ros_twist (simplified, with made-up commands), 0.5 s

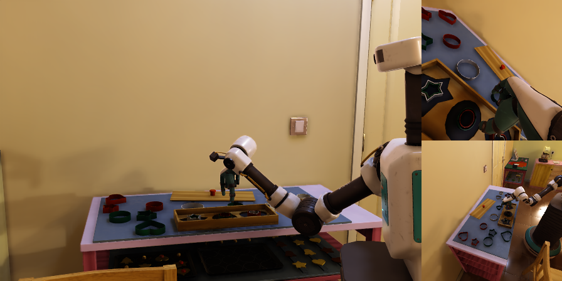R 562 -449 94, 0 0 -100, 55 -83 0, 47, tips 15 4 125, 15 89 126, 6 43 74, -10 40 65, -21 39 58. Base. Camera 254 963 532, 25 -95 -16, -97 -26 0

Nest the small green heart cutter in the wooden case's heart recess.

twist: {linear: {x: -0.003, y: -0.129, z: -0.002}, angular: {x: -0.01, y: -0.01, z: -1.20}}
gripper: {position: 0.047}
thumb: {thumb_x: 0.000, thumb_y: 0.000, thumb_z: 0.000}
index: {index_x: 0.000, index_y: 0.000, index_z: 0.000}
middle: {middle_x: 0.000, middle_y: 0.000, middle_z: 0.002}
ring: {ring_x: 0.000, ring_y: 0.000, ring_z: 0.000}
little: {little_x: -0.001, little_y: -0.001, little_z: 0.002}
cmd_vel: {linear: {x: 0.000, y: 0.000}, angular: {z: 0.000}}
